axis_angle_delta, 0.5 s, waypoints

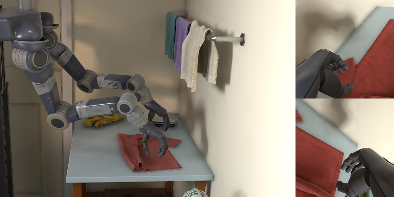R 544 -205 72, 0 0 -100, 100 -1 0, 30, tips 15 25 124, 21 69 125, 4 69 125, -12 70 122, -27 71 109. L 595 37 73, 0 0 -100, -96 27 0, 31, tips 15 -24 125, 21 -70 126, 4 -70 126, -13 -70 122, -28 -72 110. Base. Camera 312 -1672 740, 13 95 -29, 99 -12 5

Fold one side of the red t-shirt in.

right position: 7.8 1.5 -2.5; rotation: 0.02 -0.02 1.00 6.2; gripper: 2.9; thumb: 0.0 0.0 0.0; index: 0.0 0.1 0.1; middle: 0.0 0.0 0.0; ring: 0.0 0.0 0.0; little: 0.0 0.0 0.0
left position: 6.7 1.7 -2.5; rotation: 0.03 -0.03 -1.00 7.8; thumb: 0.0 0.0 0.0; index: 0.0 0.0 0.0; middle: 0.0 0.0 0.0; ring: 0.0 0.0 0.0; little: -0.1 0.1 0.1
base: 0.0 0.0 0.0
